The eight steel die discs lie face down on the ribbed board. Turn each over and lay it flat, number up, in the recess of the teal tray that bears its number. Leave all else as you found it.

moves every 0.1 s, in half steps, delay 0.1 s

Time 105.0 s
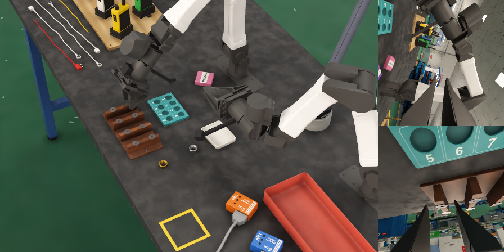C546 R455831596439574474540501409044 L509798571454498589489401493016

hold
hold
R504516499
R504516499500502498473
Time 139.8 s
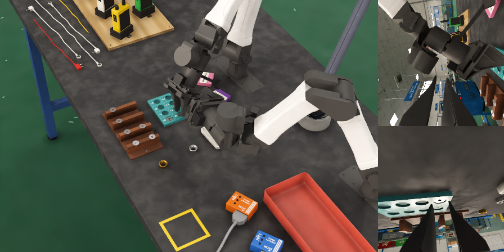C546 R495836590450576458564499423026 L509799571454498589473595488016

R498482500 L494508497497500506500
R502464502502502498500 L498518500492498515500
R496440499502504498500 L500522502476496541500
R481414491500506500500 L500522502458496577500
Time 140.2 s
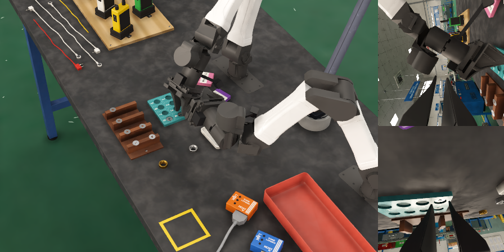C546 R495835591451577458564499423026 L509799571454498589471595487016

R455402475497508504518 L500520502441494611500
R427410461499508506500 L500510500428496635500
R405434448499508506500 L502494502419496652500
R386464439501510506500 L500482502416498664500
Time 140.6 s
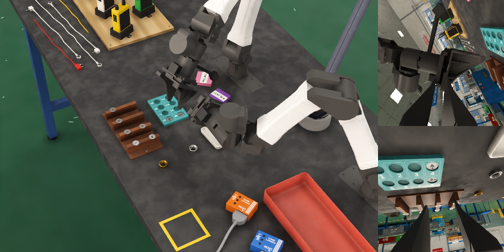C546 R488821585448573456563499422044 L510804571453500588438571467016

R380490434501510508500 L496482499413498667500
R377508429496508512500 L494492497413496665500
R390528437494510511500 L493500495411496665500
R417556460495514509500 L493500495413494665500
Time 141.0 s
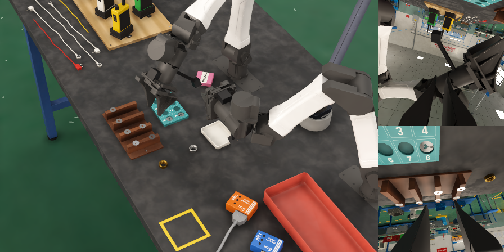C546 R474821576446574460560500420044 L510802571454499589411501454016

R451570479497514504500 L491490495413496669500
R481566491500510500500 L489476494414496675500
R496554497500508500500 L488464496419498668500
R502540500 L490458497427498653500
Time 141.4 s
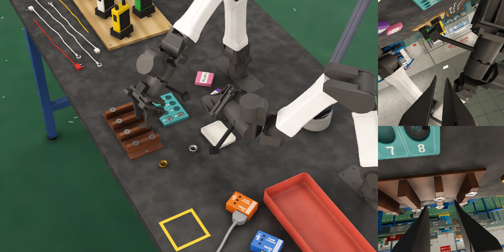C546 R467829572444573461557500418044 L510806571454503589433433467016

L492462497444498623500
R498516500500504500500 L496472497461498587500
hold
hold
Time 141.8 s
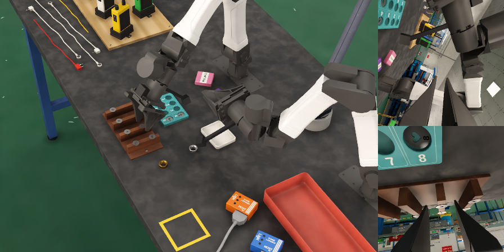C546 R467831572443573462556500417044 L509801571453500588478403488016

hold
R502516502502504498472
hold
hold
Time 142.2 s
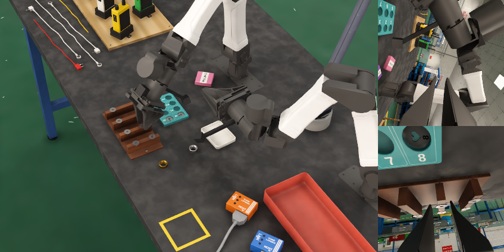C546 R467831572443573462556500417031 L509799571453499588487401492016

hold
R504512503502498498500
R508502503502488498497
R513494506504478499500
R519484509504468501500
R525464506502458502500
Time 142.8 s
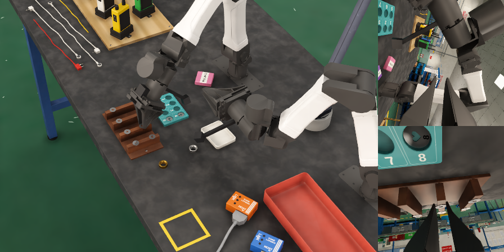C546 R467831572443573461557500418018 L509799571453499588488401492016

R528436504499450506500
R533410499497444510500
R540396490496440512500
R549394481496438514500
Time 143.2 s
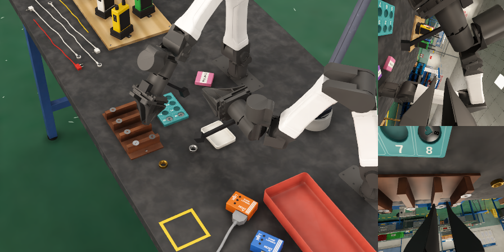C546 R470825572450572452570502429018 L509799571453499588488401492016

R559396472496436514500
R569404472496434514500
R576414477498434512500
R584420476498434512500
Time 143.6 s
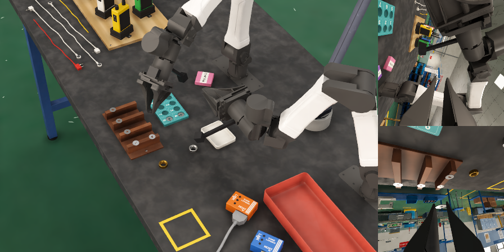C546 R474814570457568440584505446018 L509799571453499588488401492016

R586424476498434512500
R586424476498434512500
R589424475496436512500
R589426475496436512500
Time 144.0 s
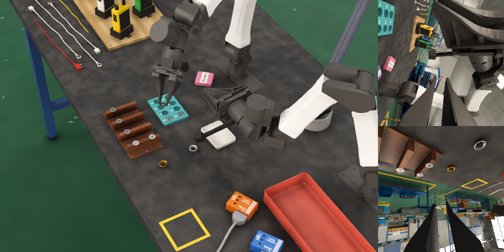C546 R485803567473565429596510473018 L509799571453499588488401492016

R591428475496436512500
R591434475496436512500
R587440470498436512500
R584450466499436510500
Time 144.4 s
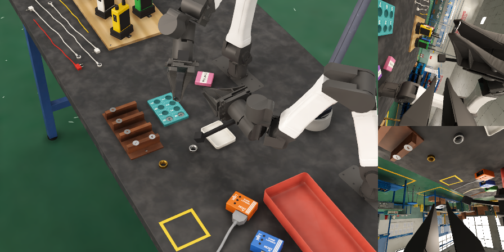C546 R495795563490564424599514498018 L509799571453499588488401492016

R579460459501436510500
R565470455501440508500
R547486456501448506500
R531498466502460502500
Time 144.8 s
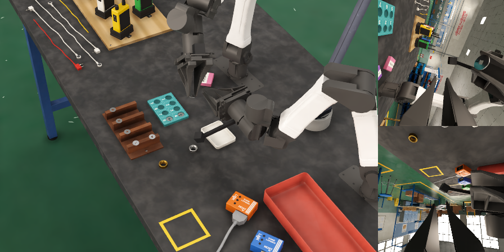C546 R505787557506562422595521524018 L509799571453499588488401492016

hold
R516498488
R513494492500488500500
hold
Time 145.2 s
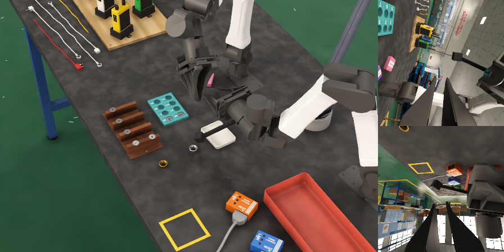C546 R507788554516563424591521537018 L509799571453499588488401492016

hold
hold
R501502510507482505500 L500514502492498515500
R492504525513470510500 L500510502484498528500
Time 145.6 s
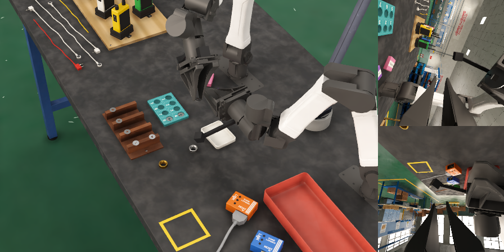C546 R508787553517563424590522538018 L509799571453499588488401492016

R481504544516460514500 L502510502478498541500
R475504559519452519500 L502512502473498549500
R475510573519452521500 L504514503472498553500
R484518581521450521500 L504516503472498551500
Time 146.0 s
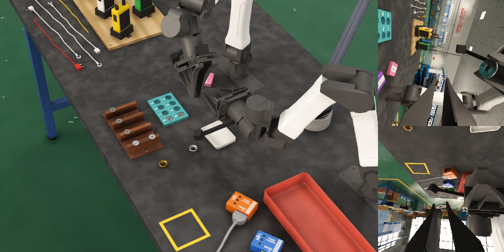C546 R505787557521567429584525548018 L509799571453499588500400499016

R499526587523450522500 L506518503475498545500
R511532589525452524500 L506518503479498535500
R524538582527454526500
R536540574526458528500 L504514503489498517500
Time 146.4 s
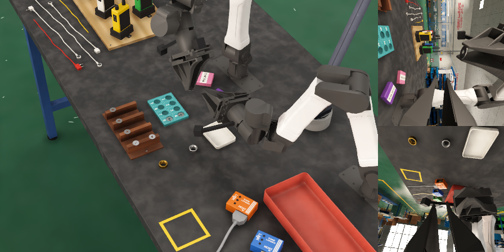C546 R502789567526576440570528565018 L509800571453499588519402509016

R548538556525462526500
R552524532519466523500
R544512502
R528508488504486513500
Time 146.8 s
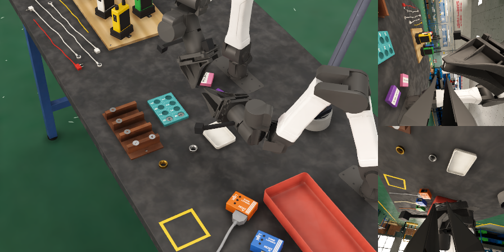C546 R508794574527584453555527579018 L509799571453499588525404513016

R514506490501496508500
hold
hold
hold
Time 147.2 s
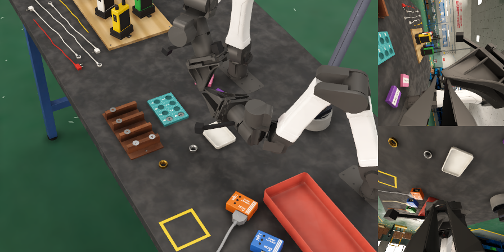C546 R512795572527586457548527583018 L509799571453499588526404513016

hold
hold
L502518502498498502484
R502500502
hold
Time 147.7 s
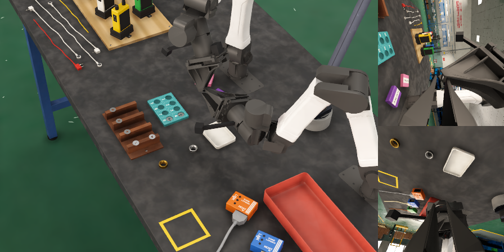C546 R511795572527586456549527583018 L509799571453499588526404513016

hold
R502498502500500502516 L502518502
hold
hold
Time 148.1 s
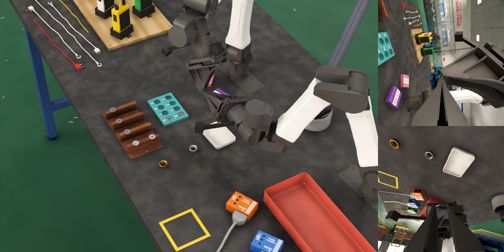C546 R511796572527586456549527583027 L509799571453499588527405513000

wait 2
R495488505497500504500
R489480508495502505500 L502516502501500496500
R483478508490512503500 L498508498506502489500
R479480507486522498500 L495500493516504476500
R476482511481534493500 L493498493535504440500
R478490511477544489500 L495496495553506403500
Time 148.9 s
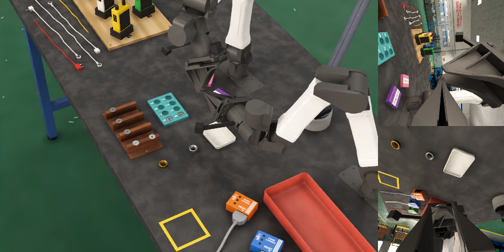C546 R510795573525586455551528581034 L509799571453499588525404512000

R484498516478548487500 L494492497569504373500
R486498516478550487500 L494482497578504352500
R487494518475552490500 L496474497584504340500
R491492519477556493500 L500476498587504333500
